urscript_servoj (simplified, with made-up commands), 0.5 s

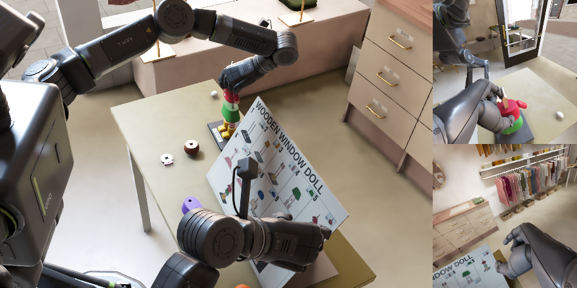R joints 85 50 -59 111 -121 65 -81, 571 -130 376, 28 71 -65, 93 -37 0, 24, tips 15 20 124, 15 74 125, 6 43 74, -10 40 66, -21 39 60. L joints 113 34 -146 47 123 -115 -153, 458 490 212, -17 44 -88, 93 36 0, 20, tips 16 -22 124, 16 -70 125, 7 -45 63, -10 -43 56, -22 -42 51. Torso joints 245. Base. Camera 424 -565 982, -1 72 -70, 100 2 1
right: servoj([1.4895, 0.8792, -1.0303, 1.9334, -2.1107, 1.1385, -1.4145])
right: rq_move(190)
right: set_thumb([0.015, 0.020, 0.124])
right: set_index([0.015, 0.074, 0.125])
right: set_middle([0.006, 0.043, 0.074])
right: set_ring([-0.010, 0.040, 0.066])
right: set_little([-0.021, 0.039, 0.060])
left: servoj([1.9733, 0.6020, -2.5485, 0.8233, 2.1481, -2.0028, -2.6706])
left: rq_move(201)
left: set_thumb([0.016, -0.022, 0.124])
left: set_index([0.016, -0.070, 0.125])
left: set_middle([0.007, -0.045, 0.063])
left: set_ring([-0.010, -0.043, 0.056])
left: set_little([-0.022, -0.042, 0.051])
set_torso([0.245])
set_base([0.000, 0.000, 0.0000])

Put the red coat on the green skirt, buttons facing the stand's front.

right: servoj([1.4927, 0.8790, -1.0288, 1.9339, -2.1085, 1.1412, -1.4148])
right: set_thumb([0.015, 0.019, 0.124])
right: set_middle([0.006, 0.044, 0.074])
right: set_little([-0.021, 0.040, 0.060])
left: servoj([1.8893, 0.6354, -2.4114, 0.8094, 2.0552, -2.0048, -2.6444])
left: rq_move(242)
left: set_thumb([0.017, -0.034, 0.122])
left: set_index([0.017, -0.058, 0.123])
set_torso([0.244])
set_base([0.000, 0.000, -0.0001])
